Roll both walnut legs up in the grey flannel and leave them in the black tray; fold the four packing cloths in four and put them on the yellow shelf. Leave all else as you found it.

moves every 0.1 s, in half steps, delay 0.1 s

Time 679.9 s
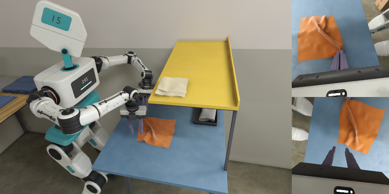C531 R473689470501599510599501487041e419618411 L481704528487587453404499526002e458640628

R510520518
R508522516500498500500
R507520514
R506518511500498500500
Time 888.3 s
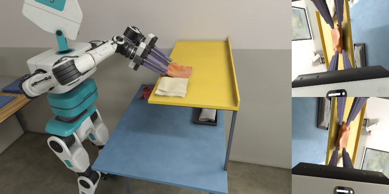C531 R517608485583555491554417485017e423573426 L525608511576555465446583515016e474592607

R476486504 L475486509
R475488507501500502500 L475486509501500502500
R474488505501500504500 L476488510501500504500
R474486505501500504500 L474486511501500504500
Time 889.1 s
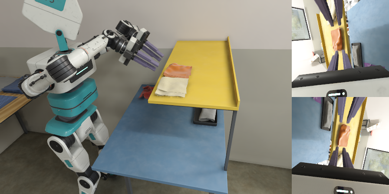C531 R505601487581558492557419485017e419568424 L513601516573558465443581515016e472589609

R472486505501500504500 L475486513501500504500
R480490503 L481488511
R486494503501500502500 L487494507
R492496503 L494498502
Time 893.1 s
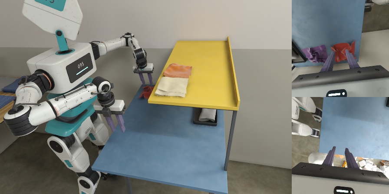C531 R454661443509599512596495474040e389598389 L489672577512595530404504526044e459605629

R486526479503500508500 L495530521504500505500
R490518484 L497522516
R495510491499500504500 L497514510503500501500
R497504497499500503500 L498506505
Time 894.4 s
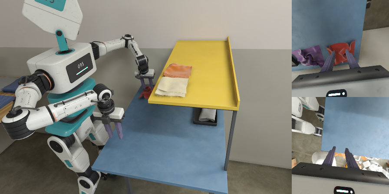C531 R452666439503599513596500474040e387600388 L489683583509594533403500526044e457608631

L507538514
L507536513502500499500
L506532511
L508528510
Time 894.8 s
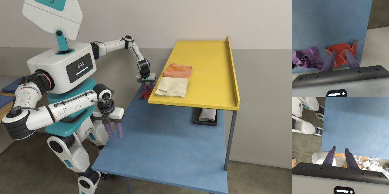C531 R452666439503599513596500474040e387600388 L491693587509593535403499526044e457610631

L503526509
L503526509
L503524509502500499500
L503522508
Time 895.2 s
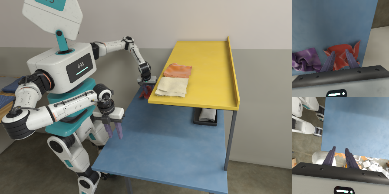C531 R452666439503599513596500474040e387600388 L492699589509593535403499526044e457612631

L502520506
L502518506
L502514506
L501512504502500499500
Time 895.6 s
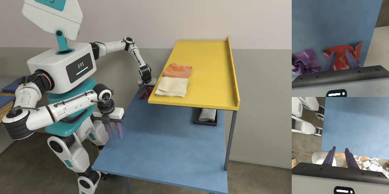C531 R452666439503599513596500474040e387600388 L493704591509593536403499526044e457613630

L501508502
L501504502
hold
hold
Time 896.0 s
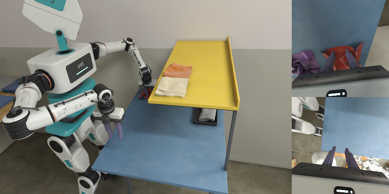C531 R452667439503599513596500474040e387600388 L493705591509593536403499526044e457614630

hold
hold
hold
L497500499
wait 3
L501506502
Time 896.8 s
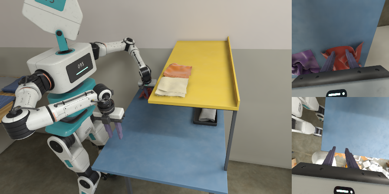C531 R452666439503599513596500474040e387600388 L493705591509593536403499526044e457614630

L501514502
L501518502
L501518502
L500516500
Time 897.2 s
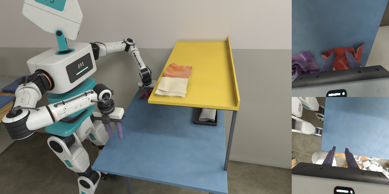C531 R452666439503599513596500474040e387600388 L493708592509593536403500526043e458615629

hold
L501512502
L501510502
hold
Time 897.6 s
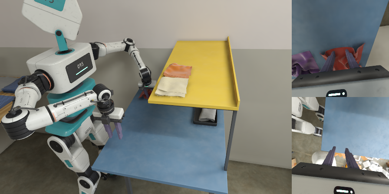C531 R451667439503599513596500474040e387600388 L493708592510593537403500526043e458615629

L500508500
L500508500500500500496
hold
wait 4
L501508502498502501495
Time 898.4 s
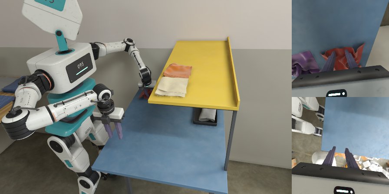C531 R451666439503599513596500474040e387600388 L493708592510592537403500526040e458615629

hold
hold
hold
L498508501501500502495
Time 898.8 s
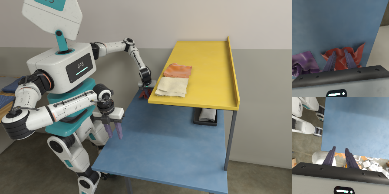C531 R451666439503599513596500474040e387600388 L493708591510593536404500527035e457615630

hold
L498510501500500500500
hold
L499508503500500500496
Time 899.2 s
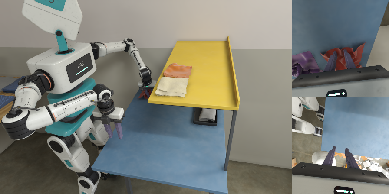C531 R451666439503599513596500474040e387600388 L493708591510593536404500527030e457615629

hold
L498508501499500503497
hold
L498510501500500500497
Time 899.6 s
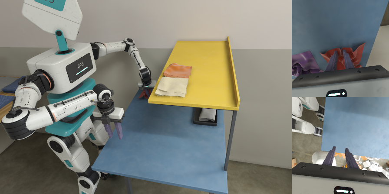C531 R451666439503599513596500474040e387600388 L493708591510593536404500527024e457615629

L498508501500500500500
hold
L499510503
L499510503501500502496
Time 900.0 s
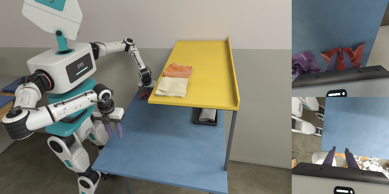C531 R451666439503599513596500474040e387600388 L493708591510593536404500527021e457615629

L499508503
L498508501498500501497
hold
L498510501500500500497
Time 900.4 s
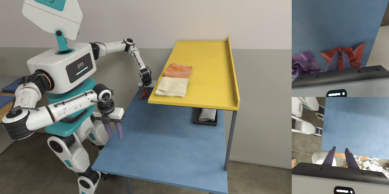C531 R451666439503599513596500474040e387600388 L493708591510593536404500527014e457615629

L498510501501500502500
hold
hold
L498508501500500500494
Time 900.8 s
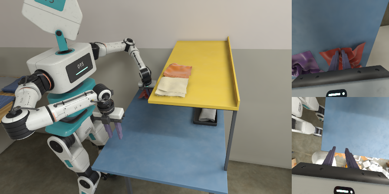C531 R451666439503599513596500474040e387600388 L493708591510593536404500526012e458615629

L498508501500500500494
L499510503
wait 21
L499512503
hold
L499510503
hold
hold
hold
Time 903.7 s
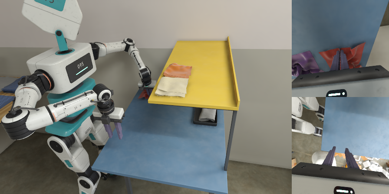C531 R451666439503599513596500474040e387600388 L493708591511593536404500526004e457615629

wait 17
L499512503
hold
L499510503
hold
hold
hold
hold
L501504502
L499508503
L499506503
L498502501
L497496499
L499492496
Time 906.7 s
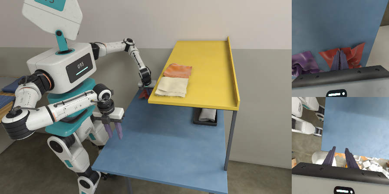C531 R452666439503599513596500474040e387600388 L493708592510593536404500527003e457615630

L499488490498500501495
L498490484496500501500
L498492475496500501500
L494494466496500501500
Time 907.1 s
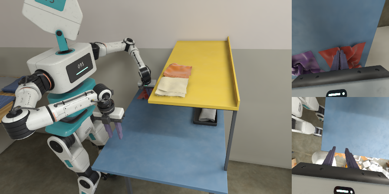C531 R452666439503599513596500474040e387600388 L492706590510593535404500527003e457614629

L494496460496500501500
L496496457497500503500
L495496455497500503500
L494498453494500502500
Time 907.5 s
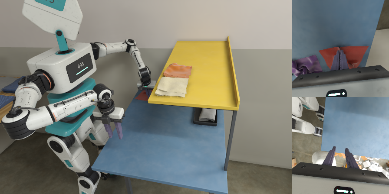C531 R452666439503599513596500473040e387600388 L491705581508594533404499527002e461616626

L495500451494498502500
L495502449492498503500
L496500446492498503500
L499500443492500501500
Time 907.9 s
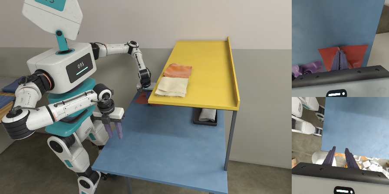C531 R452666439503599513596500474040e387600388 L490704571507595529403499526002e465618620

L498500439492500501500e522504467
L497500437492498501500
L499500437492498503500
L498500435491498503500
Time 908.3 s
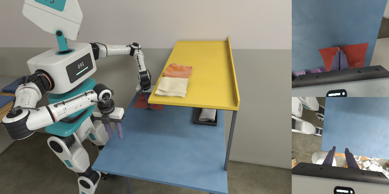C531 R452667439503599513596500474040e387600388 L490704558506597523403500525002e470619613

L498502435492498501500
L498500435492500501500
L498500435492500503500
L497500436492498503500
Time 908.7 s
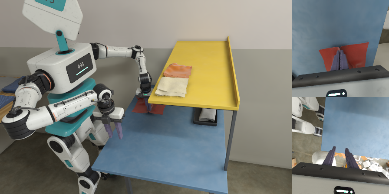C531 R452666439503599513596500474040e387600388 L489704543504598518403500524002e474622604

L495502436492498501500
L495500438490500501500
L495500438490500501500
L495500436492500503500e510502456
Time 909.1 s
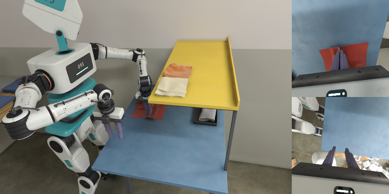C531 R452666439503599513596500474040e387600388 L488704529502599512403499523002e476625595

L494502434492500503500
L496500434492500501500
L493502437490500501500
L493500437490500501500
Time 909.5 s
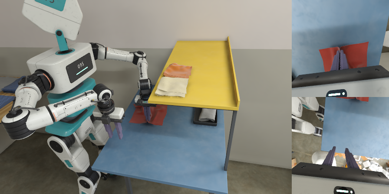C531 R452667439503599513596500474040e387600388 L487705517501600507403499523002e478626585

L493502439492500501500
L494502441492500501500
L491500444492500501500
L490500446492500501500
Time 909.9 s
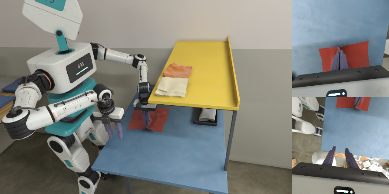C531 R452667439503599513596500474040e387600388 L486705502499600500403499523002e478628576

L491502450494500502500
L492502452496502501500
L490502455496502501500
L491502456496502499500e498496465
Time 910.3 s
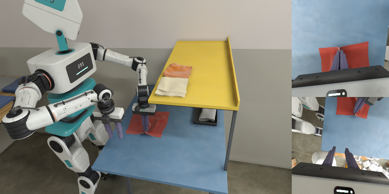C531 R452666439503599513596500474040e387600388 L483705491498600496403499524002e478630568

L492502458
L493502462498502501500
L492502465
L492502471498502501500
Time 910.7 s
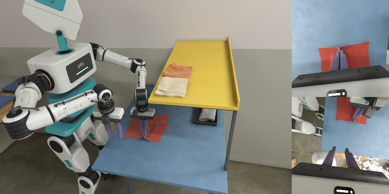C531 R452667439503599513596500474040e387600388 L482706482498600494403499525002e477630560

L495500479
L497500486
L497500492
hold
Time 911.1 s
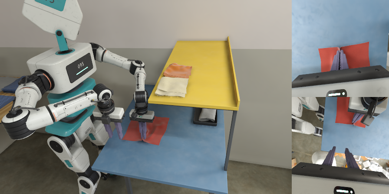C531 R452666439503599513596500474040e387600388 L480706477497600494404499526002e475630555

hold
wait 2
L502500499
hold
hold
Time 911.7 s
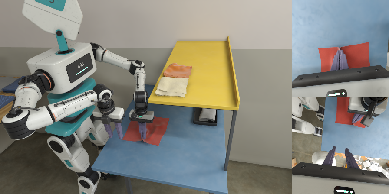C531 R452666439503599513596500474040e387600388 L480706476498600493403499526002e475630555

hold
L500498500500502500524
L500496500
hold
hold
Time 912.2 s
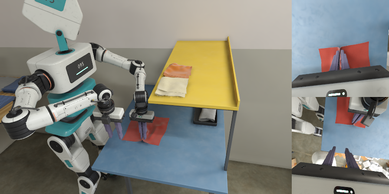C531 R452667439503599513596500474040e387600388 L480705476498600493404499527017e475630555

L502496499
R500500500502500499500 L502490499499500498500
R500502500 L500482500
L499478503
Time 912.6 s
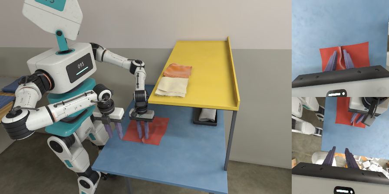C531 R452666439503599514596500474040e387600388 L481704476498600493404500527026e476629555

R503502501 L499474503
R503504503 L499472504500500500514
R504504505 L502472506
R506506506 L501476508
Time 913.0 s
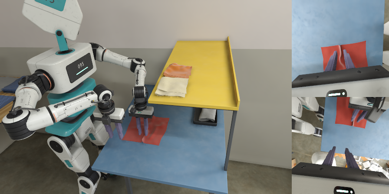C531 R452667439504599514596500473040e387601388 L480698477499600493404501527026e477627556

R510510511498500501500 L502480518
R515516520 L504482530
R523524530497500499500 L508482546
R528530539497500499500 L509484556
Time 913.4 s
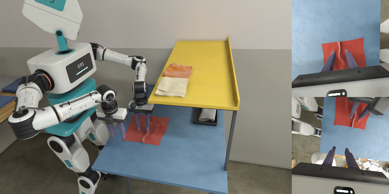C531 R454669442503599513596500473040e391602389 L481694481499600493404501527040e478625561

R532532544498500501500 L510486564
R533532546498500501500 L511486568501500502500
R533532546 L513490567e503486563
R532530544497500499500 L512494564
